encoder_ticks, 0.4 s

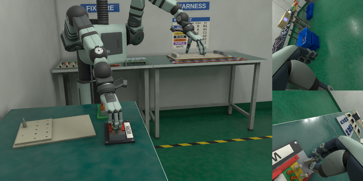R joints 120 20 2 77 11 -4 -5, 638 -365 58, -1 1 -100, 94 -33 -1, 2, tips 11 31 104, 20 48 106, 5 44 104, -8 34 50. L joints 157 -15 -38 121 -40 -6 -5, 481 289 236, 0 0 -100, -100 0 0, 81, tips 13 10 103, 18 -89 104, 3 -89 105, -11 -90 102. Torso joints 687. Base. Camera 1299 -836 416, -73 63 -27, 66 75 -3
3415,2271,2072,2925,2174,2000,1993,2,11,31,104,20,48,106,5,44,104,-8,34,50,3835,1882,1610,3422,1594,1977,1988,81,13,10,103,18,-89,104,3,-89,105,-11,-90,102,687,0,0,2048

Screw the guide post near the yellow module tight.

3307,2132,2152,2737,2558,1829,2397,0,15,46,98,17,36,102,5,41,103,-8,35,48,3836,1880,1611,3423,1594,1978,1989,81,13,10,103,18,-89,104,3,-89,105,-11,-90,102,687,0,0,2048
